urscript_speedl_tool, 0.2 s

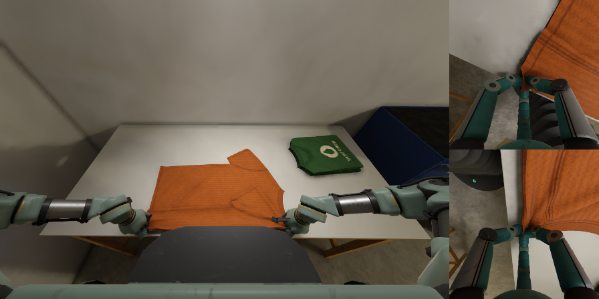R 278 720 189, 0 100 2, 50 -1 87, 0, tips 0 -12 145, 3 4 142, -7 3 144. L -348 720 188, 0 100 2, 50 -2 87, 2, tips 0 10 144, 6 -5 143, -8 -5 143. Base. Head 0 48. Camera 1546, 0 74 67, 100 0 0

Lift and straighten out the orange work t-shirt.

speedl(in_tool([-0.005, -0.009, 0.010, 0.00, 0.00, 0.00]), a=5) # right
rq_move(235) # right
set_thumb([0.000, 0.000, 0.000]) # right
set_index([0.000, 0.000, 0.000]) # right
set_middle([0.000, 0.000, 0.000]) # right
speedl(in_tool([-0.010, -0.007, 0.011, 0.00, 0.00, 0.00]), a=5) # left
rq_move(236) # left
set_thumb([0.000, 0.000, 0.000]) # left
set_index([0.000, 0.000, 0.000]) # left
set_middle([0.000, 0.000, 0.000]) # left
set_base([0.000, 0.000, 0.00])
set_head([0.00, 0.00])
